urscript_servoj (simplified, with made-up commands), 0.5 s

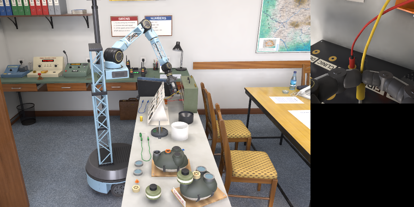R joints -42 60 -34 117 -11 7 -47, 654 -7 127, 21 -46 -86, 22 88 -42, 0, tips 0 -12 158, 30 94 176, 0 8 161, -30 103 173. Torso joints 699. Camera -158 -2461 1024, 22 90 -36, 97 -24 -2
servoj([-0.7278, 1.0443, -0.5978, 2.0438, -0.1834, 0.1247, -0.8131])
rq_move(255)
set_thumb([0.000, -0.012, 0.158])
set_index([0.030, 0.094, 0.176])
set_middle([0.000, 0.008, 0.161])
set_ring([-0.030, 0.103, 0.173])
set_torso([0.699])

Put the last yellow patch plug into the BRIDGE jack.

servoj([-0.7098, 1.0372, -0.5889, 2.0403, -0.1931, 0.1126, -0.8250])
set_thumb([0.000, 0.005, 0.146])
set_middle([0.000, -0.020, 0.140])
set_ring([-0.030, 0.108, 0.169])
